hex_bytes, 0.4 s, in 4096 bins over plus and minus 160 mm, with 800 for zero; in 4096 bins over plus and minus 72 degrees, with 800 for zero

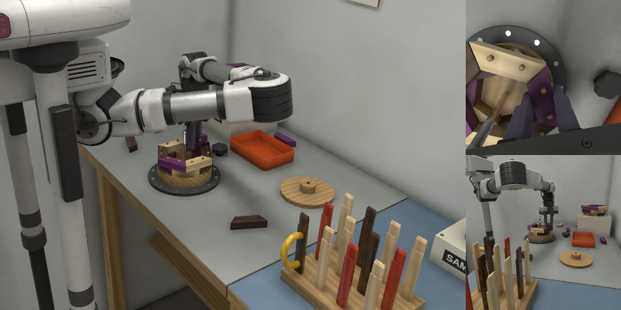R -78 645 1276, 0 100 1, 38 -1 92, 25. Base. Camera 1587, 2 47 88, 100 -5 0

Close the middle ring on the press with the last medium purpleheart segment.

80480283D800800800A94800800800
